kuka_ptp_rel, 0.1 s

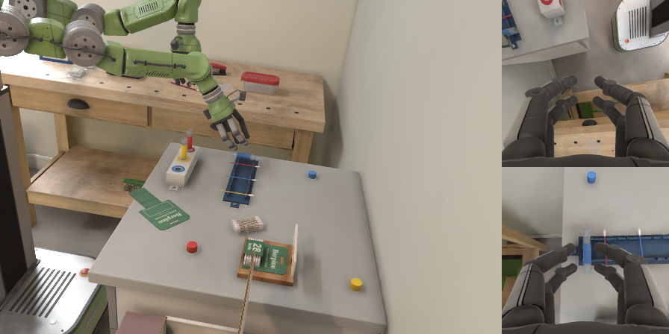R joints -30 32 37 16 142 63 -70, 712 78 75, 58 0 -82, 0 -100 0, 27, tips 18 -22 146, 18 22 146, -18 22 147, -18 -22 147. L joints 12 -21 87 48 131 146 100, 496 245 176, 8 -14 -99, -97 22 -11, 25, tips 18 21 147, 18 -20 147, -18 -20 147, -18 20 147. Torso joints 837. Base. Camera 831 -1124 679, -5 87 -50, 99 13 11

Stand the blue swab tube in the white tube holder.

R: PTP_REL {A1 0.04, A2 0.19, A3 -0.41, A4 -0.05, A5 0.05, A6 -0.31, A7 0.16}
R: GRIP(27.5)
L: GRIP(25.5)
